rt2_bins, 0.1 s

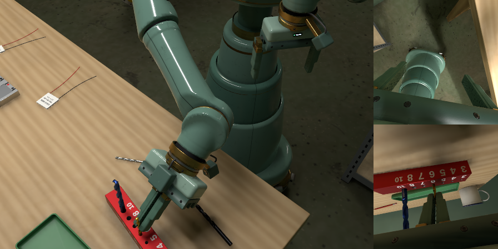R 605 -383 885, 45 -62 -64, 81 58 0, 4. L 344 -53 966, 0 0 -100, 0 -100 0, 110. Camera 905 -357 1502, -63 11 -77, 17 99 0

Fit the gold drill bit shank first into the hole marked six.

0 128 128 128 128 127 128 194 128 128 128 128 128 128 0
